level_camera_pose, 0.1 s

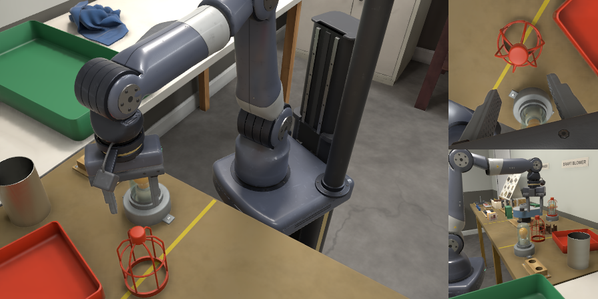R -148 524 466, 0 100 1, -97 1 -24, 58. Camera 705, 0 66 75, 100 0 0
R463631366500600501403501476058

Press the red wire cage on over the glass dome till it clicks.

R464634359500600501403501476053
